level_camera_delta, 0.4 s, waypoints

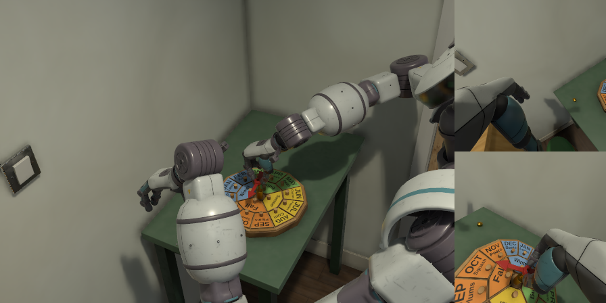R 17 1092 1242, -2 100 1, -79 -2 62, 8, tips 21 37 153, 24 76 155, 9 55 81. L -202 890 905, 0 100 0, 87 0 -50, 119, tips 21 14 152, 30 -130 154, 6 -130 154. Base. Camera 1205, -5 62 79, 100 8 0

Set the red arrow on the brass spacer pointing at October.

R500502500500500499492t501503499i500496499m500500503 L500501501500500500500 B500500500
